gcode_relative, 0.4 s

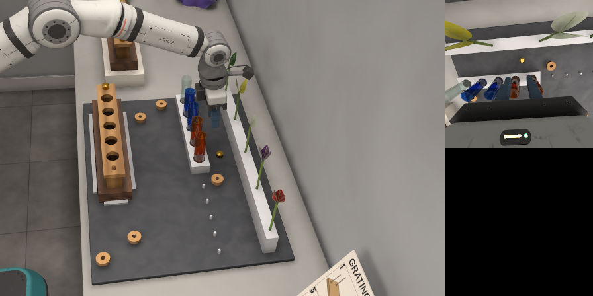R 774 89 147, 9 1 -100, 0 -100 -1, 33. Base. Camera 481 -999 1154, 21 68 -70, 98 -20 9

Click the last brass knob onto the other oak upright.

G91 G1 X17.4 Y-12.8 Z-61.2 A-0.1 B-1.2 C-0.5 S33.0
